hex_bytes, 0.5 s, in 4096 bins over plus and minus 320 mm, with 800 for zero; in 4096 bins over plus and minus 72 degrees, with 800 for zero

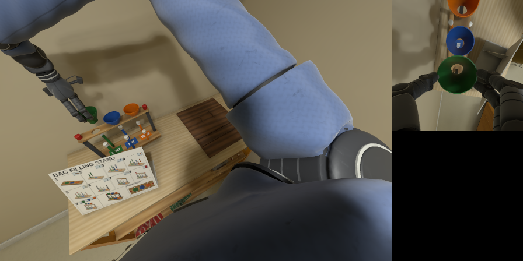R -550 460 459, 1 100 0, 63 0 -78, 81, tips 0 -54 176, 15 51 178, -15 48 178. Base. Head -31 53. Camera 867, 0 80 60, 100 0 0

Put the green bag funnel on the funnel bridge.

7887F79117FF8007DF916800800800800800800800800800800800800800800
